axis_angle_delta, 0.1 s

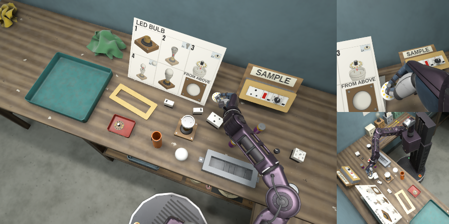R 596 215 157, 15 75 -65, 98 -19 0, 3, tips 12 26 105, 13 46 106, 6 38 53, -8 35 47, -18 35 42. Base. Camera 119 111 980, 31 25 -92, 64 -77 1

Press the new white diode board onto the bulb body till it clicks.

position: 0.1 -0.1 0.0; rotation: 0.64 0.76 0.10 0.1; gripper: 0.0; thumb: 0.1 1.2 -0.3; index: 0.2 -1.2 -0.4; middle: 0.0 0.0 0.0; ring: 0.0 -0.1 0.1; little: 0.0 0.0 0.0
base: -1.4 0.4 -0.2
